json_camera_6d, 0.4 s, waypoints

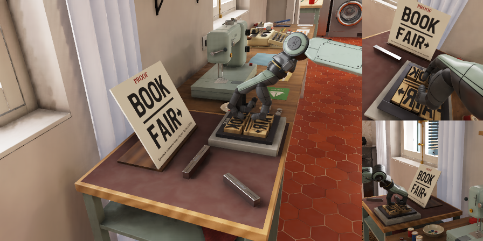R 211 -1 942, -4 98 19, -91 -11 41, 9, tips 23 37 128, 24 77 131, 8 53 89, -13 48 79. Base. Camera 484, -6 -90 -44
{"arm": {"position": [0.211, -0.001, 0.942], "rotation": [-0.421, 0.155, -0.894, -0.906, -0.115, 0.407], "gripper": 0.009, "thumb": [0.023, 0.037, 0.128], "index": [0.024, 0.077, 0.131], "middle": [0.008, 0.053, 0.089], "ring": [-0.013, 0.048, 0.079]}, "base": [0.000, 0.000, 0.000]}

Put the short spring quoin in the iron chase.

{"arm": {"position": [0.210, -0.018, 0.934], "rotation": [-0.420, 0.156, -0.894, -0.907, -0.113, 0.407], "gripper": 0.009, "thumb": [0.023, 0.037, 0.128], "index": [0.024, 0.076, 0.130], "middle": [0.008, 0.053, 0.089], "ring": [-0.013, 0.048, 0.079]}, "base": [0.000, 0.000, 0.000]}
